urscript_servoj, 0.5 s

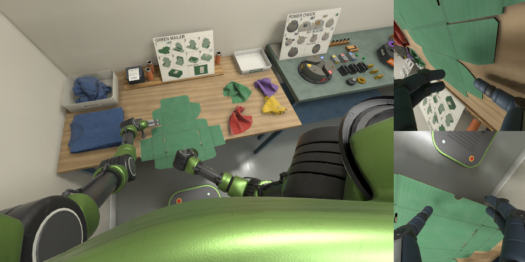R joints -49 -9 90 -33 -86 -65, 333 -5 849, 5 19 -98, -51 85 14, 100, tips 0 -60 146, 12 58 146, -12 58 146. L joints 5 22 40 11 -37 -104, 640 151 836, 32 -70 -63, 32 71 -63, 47, tips 0 33 130, 12 -31 131, -12 -31 131. Torso joints 803. Base. Camera 93 -12 1786, 41 -9 -91, -21 -98 0
servoj([-0.8541, -0.1606, 1.5750, -0.5746, -1.4968, -1.1339]) # right
rq_move(52) # right
set_thumb([0.000, -0.060, 0.146]) # right
set_index([0.012, 0.058, 0.146]) # right
set_middle([-0.012, 0.058, 0.146]) # right
servoj([0.0797, 0.3910, 0.7039, 0.2001, -0.6383, -1.8066]) # left
rq_move(161) # left
set_thumb([0.000, 0.033, 0.130]) # left
set_index([0.012, -0.031, 0.131]) # left
set_middle([-0.012, -0.031, 0.131]) # left
set_torso([0.803])
set_base([0.000, 0.000, 0.0000])

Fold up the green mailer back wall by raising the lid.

servoj([-0.8564, -0.1394, 1.4639, -0.5799, -1.4229, -1.0826]) # right
rq_move(51) # right
set_thumb([0.000, -0.060, 0.145]) # right
servoj([0.0579, 0.4196, 0.6167, 0.2008, -0.5768, -1.7946]) # left
set_thumb([0.000, 0.032, 0.130]) # left
set_base([0.000, 0.000, -0.0002])
